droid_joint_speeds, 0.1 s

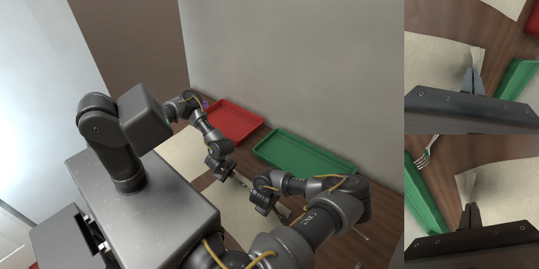R joints 81 13 -120 110 -66 -47 96, 489 -118 866, 48 1 -88, -88 -1 -48, 2. L joints 79 13 -117 110 -69 -48 98, 489 113 867, 48 0 -88, 88 0 48, 2. Torso joints 823. Base. Camera 8 -310 1755, 45 58 -68, 73 -67 -9

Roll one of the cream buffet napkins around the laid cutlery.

[-0.13, -0.10, -0.13, 0.13, -0.22, -0.46, 0.43, 1.00, -0.12, -0.26, -0.17, 0.07, -0.46, -0.37, 0.66, 1.00, 0.001, 0.000, 0.000, 0.00]
